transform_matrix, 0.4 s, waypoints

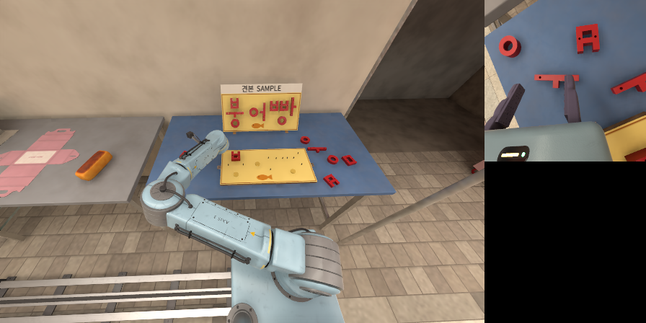R 549 388 904, 25 68 -69, 94 -34 0, 65. Camera 15 180 1515, 62 -3 -78, -6 -100 0
matrix: 0.234 0.941 0.245 0.549 0.653 -0.339 0.677 0.388 0.720 0.002 -0.694 0.904; gripper: 0.065

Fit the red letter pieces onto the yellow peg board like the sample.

matrix: 0.354 0.840 0.411 0.482 0.560 -0.542 0.627 0.528 0.749 0.008 -0.662 0.883
